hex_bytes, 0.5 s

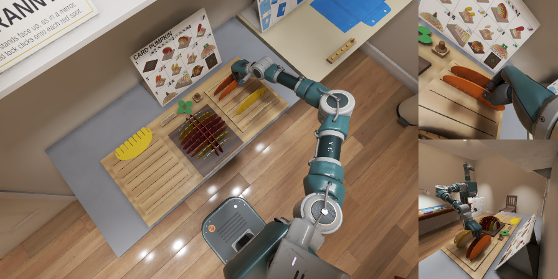R 146 967 593, 0 100 0, -66 0 75, 0, tips 15 39 124, 17 52 126, 6 44 72, -9 40 64, -21 39 57. Base. Camera 1082, 1 96 28, 100 -1 0

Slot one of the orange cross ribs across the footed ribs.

9277625D07FF80869CFFF8008008008008008008008017CD7F480C7DC7FD80E7E4800800800
